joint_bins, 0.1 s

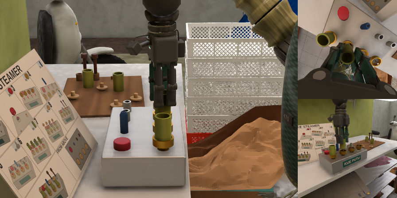R joints 139 23 64 118 -50 -70 75, 536 45 179, 0 0 -100, 4 -100 0, 34. Torso joints 466. Camera 733 1112 581, -14 -92 -35, -99 16 -2

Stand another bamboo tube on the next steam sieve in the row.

127 127 127 129 127 130 128 72 128
